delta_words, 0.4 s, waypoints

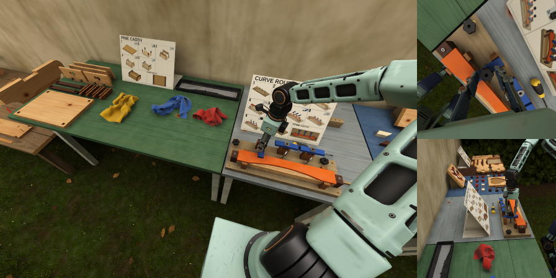R 254 615 440, 0 100 0, 61 0 79, 46. Base. Camera 1528, 0 80 61, 100 0 0

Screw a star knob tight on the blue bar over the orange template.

R right 0 ccw 55 B500500500
